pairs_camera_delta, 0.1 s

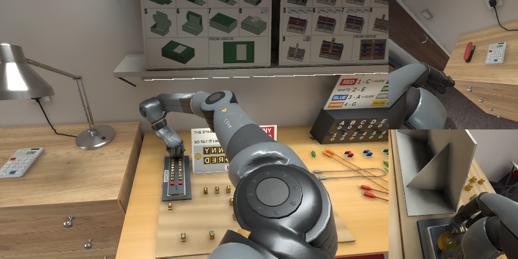R -83 103 775, 0 79 61, 77 39 -51, 9, tips 15 29 123, 25 66 125, 6 43 67, -13 40 59. L -534 101 178, 0 79 61, 78 38 -50, 96, tips 17 13 122, 29 -106 123, 6 -107 125, -18 -107 121. Base. Head -51 38. Camera 1492, 0 -79 -61

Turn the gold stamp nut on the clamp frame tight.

R: position x=-2 y=+0 z=+0 rotation rx=-0.1 ry=+21.6 rz=+16.9 grip=-9 thumb thumb_x=+4 thumb_y=+10 thumb_z=-3 index index_x=-1 index_y=-12 index_z=-3 middle middle_x=+0 middle_y=+0 middle_z=-1 ring ring_x=+0 ring_y=+0 ring_z=-1 | L: position x=-1 y=+1 z=+0 | base forward=+0 left=+0 turn_left=+0.0 | head pan=+0.2 tilt=+0.0
